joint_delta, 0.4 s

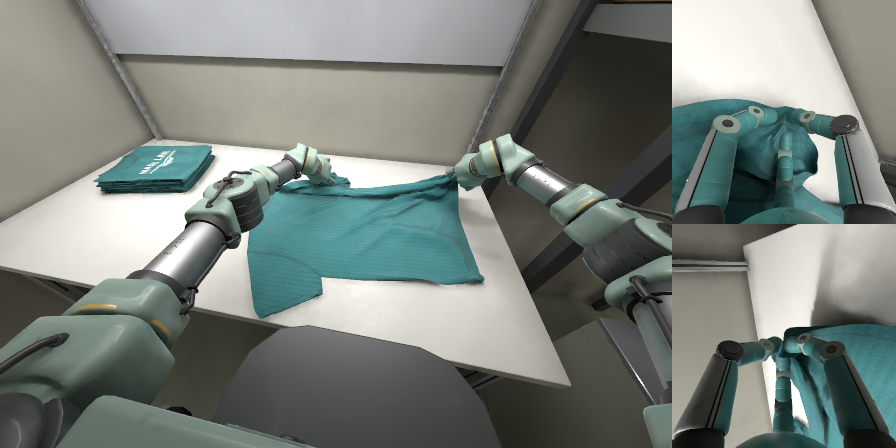R joints 82 30 -78 62 -147 65 54, 801 -259 97, 73 -2 -68, -57 53 -63, 1, tips 0 -10 143, 7 3 142, -8 3 142. L joints 80 13 -87 30 -117 40 3, 847 194 19, 73 -11 -67, 66 -13 74, 20, tips 0 18 145, 15 -9 145, -16 -8 145. Torso joints 260. Base. Camera 108 15 499, 70 14 -70, 19 -98 0

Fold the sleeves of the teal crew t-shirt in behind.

R500501500501499500501521t500522486i472485476m526486478 L499505495511492499513480t500485494i482510490m517509491 B500500500
